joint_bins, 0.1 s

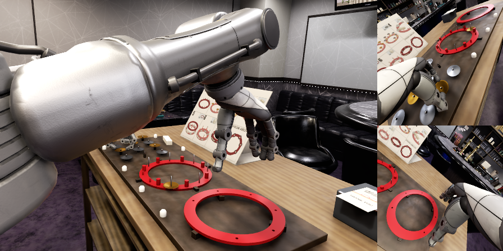R joints 59 89 -40 99 -91 69 -163, 602 -384 191, 0 0 -100, 98 17 0, 104, tips 9 -10 133, 25 112 135, 7 113 135, -11 113 131. L joints 68 83 -81 142 50 -45 64, 508 190 38, -6 -12 -99, -86 50 0, 19, tips 16 -26 123, 17 -75 124, 7 -47 80, -11 -43 72. Torso joints 585. Camera 283 -794 376, 44 87 -24, 89 -45 3

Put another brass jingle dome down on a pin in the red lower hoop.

128 128 128 128 128 128 128 255 128 128 128 128 128 128 128 128 128 128 128 128 128 128 128 128 128 128 128 10 128 126 128 128 129 128 128 128 126 128 128 126 128
